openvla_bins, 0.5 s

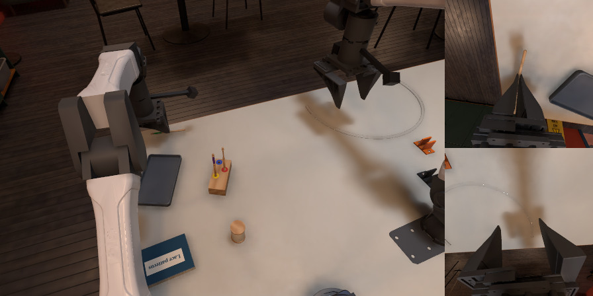R 325 -122 676, 6 68 73, -92 33 -23, 75. L -158 -53 765, 3 57 82, 12 81 -57, 4. Camera 544, -6 -67 -74

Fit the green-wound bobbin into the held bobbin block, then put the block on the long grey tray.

155 154 127 115 127 117 255 172 122 88 124 149 153 0
